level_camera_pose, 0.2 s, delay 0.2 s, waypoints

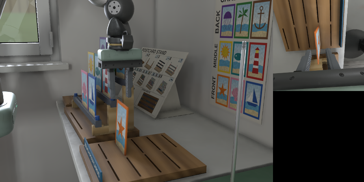R -44 166 709, 0 100 0, -93 0 -35, 35. Base. Camera 348, 0 22 98, 100 0 0
R489541427500600500407500465035 B500500500

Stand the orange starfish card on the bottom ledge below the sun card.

R489547427500600500407500465035
